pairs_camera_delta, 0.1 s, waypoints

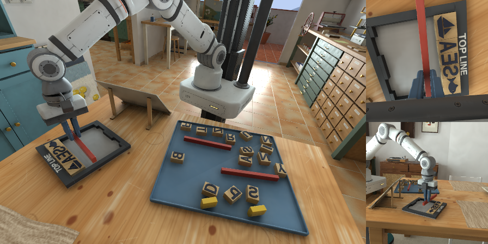R -351 42 558, -5 82 56, -67 39 -63, 11. Base. Camera 460, 8 -80 -59

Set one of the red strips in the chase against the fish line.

position x=-28 y=+3 z=+13 rotation rx=+0.3 ry=-3.5 rz=-2.6 grip=-4 | base forward=+0 left=+0 turn_left=+0.0
